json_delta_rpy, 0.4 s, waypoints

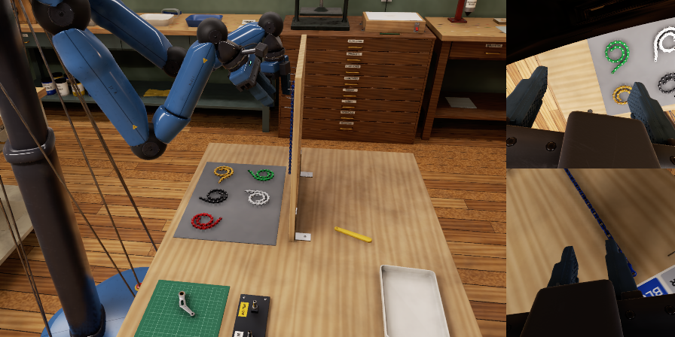R 542 -200 1215, 63 -2 -77, 44 83 34, 34. L 635 -17 1131, 11 -5 -99, -76 -65 -5, 94. Camera 214 -1231 1642, 23 82 -52, 96 -27 -1

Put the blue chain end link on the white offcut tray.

{"right": {"position": {"x": 35.0, "y": 24.8, "z": 32.9}, "rotation": {"roll": -1.4, "pitch": -3.0, "yaw": 3.3}}, "left": {"position": {"x": -0.1, "y": 0.0, "z": 0.1}}}
